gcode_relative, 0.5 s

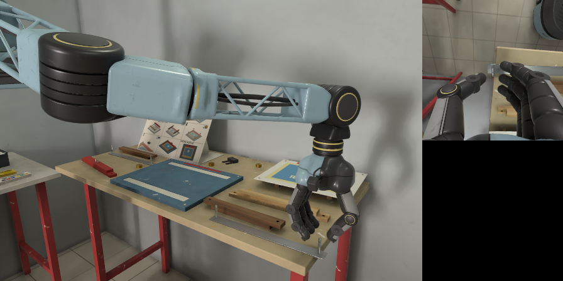R 681 -537 69, -1 0 -100, -38 92 1, 26, tips 0 -26 175, 30 23 178, 0 23 178, -30 24 178. Camera 168 -948 433, 48 84 -25, 86 -50 -2

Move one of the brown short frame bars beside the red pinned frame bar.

G91 G1 X-0.6 Y0.3 Z-24.7 A0.0 B0.0 C0.0 S25.8
